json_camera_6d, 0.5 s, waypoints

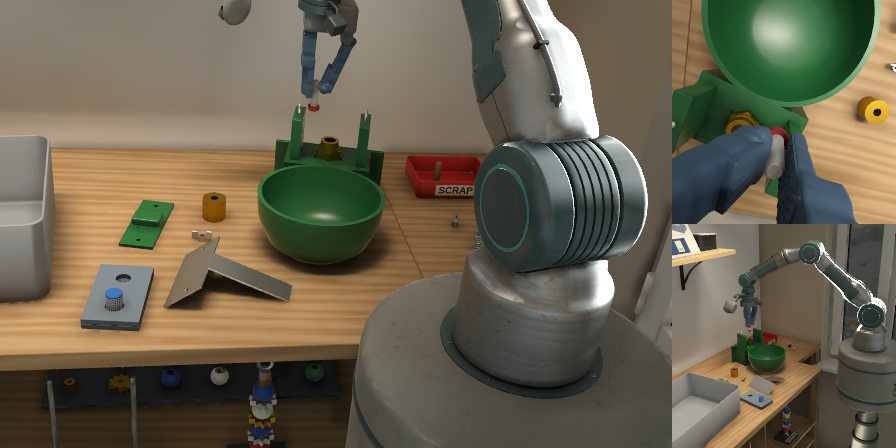R -40 -225 1379, -11 86 49, -99 -5 -13, 10. Base. Camera 741, 9 -86 -50
{"arm": {"position": [-0.040, -0.225, 1.379], "rotation": [0.084, 0.504, -0.860, -0.991, -0.051, -0.126], "gripper": 0.010}, "base": [0.000, 0.000, 0.000]}

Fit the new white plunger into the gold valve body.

{"arm": {"position": [-0.010, -0.193, 1.441], "rotation": [-0.054, 0.502, -0.863, -0.993, -0.115, -0.005], "gripper": 0.000}, "base": [0.000, 0.000, 0.000]}
